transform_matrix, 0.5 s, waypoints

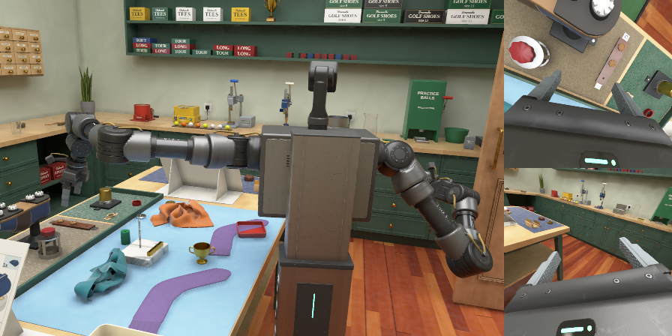R 379 -432 208, 94 33 -7, 34 -86 38, 110. L 116 855 161, 9 27 -96, 99 5 11, 95. Base. Camera -1194 164 654, 96 3 -26, 4 -100 4
right matrix: -0.066 0.335 0.940 0.379 0.378 -0.863 0.335 -0.432 0.924 0.377 -0.070 0.208; gripper: 0.110
left matrix: -0.078 0.992 0.095 0.116 0.963 0.050 0.266 0.855 0.259 0.112 -0.959 0.161; gripper: 0.095
base: 0.000 0.000 0.000

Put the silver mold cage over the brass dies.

right matrix: -0.066 0.336 0.940 0.379 0.377 -0.863 0.335 -0.432 0.924 0.377 -0.070 0.207
left matrix: -0.532 0.847 0.002 -0.036 0.847 0.532 0.005 0.834 0.003 0.004 -1.000 0.174
